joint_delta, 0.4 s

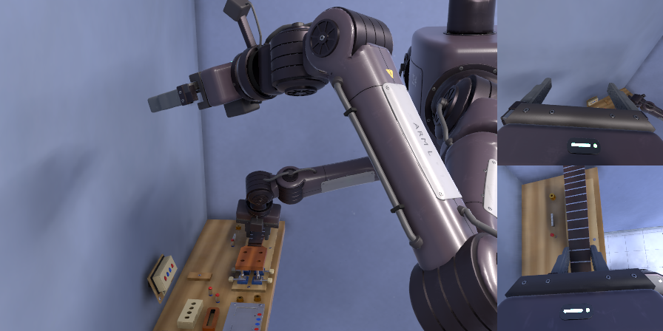R joints 1 33 -15 91 6 -85 -79, 471 -432 918, 12 -53 -84, -99 -2 -12, 39. L joints 24 67 21 139 -67 -4 -69, 472 194 1428, 80 -53 -29, -54 -84 5, 110. Torso joints 898. Base. Camera 260 1003 1592, 15 -94 -31, -99 -15 -3

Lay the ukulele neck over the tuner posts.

R501500498497500503501461 L499499502501499500501500 B500500500
